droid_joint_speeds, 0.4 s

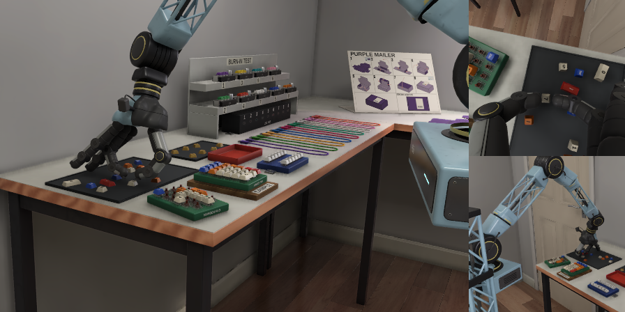R joints 20 45 4 97 27 46 -30, 738 -101 19, 4 37 -93, 99 -12 -1, 18, tips 0 -21 158, 30 123 159, 0 20 160, -30 125 157. Torso joints 454. Camera 286 900 340, 21 -95 -24, -97 -23 4

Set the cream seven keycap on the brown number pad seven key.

[0.01, 0.03, 0.02, 0.04, 0.04, -0.13, -0.03, 0.89, 0.000, 0.000, 0.000, 0.000, 0.000, 0.000, 0.000, 0.000, 0.000, 0.000, 0.000, 0.000, 0.000]
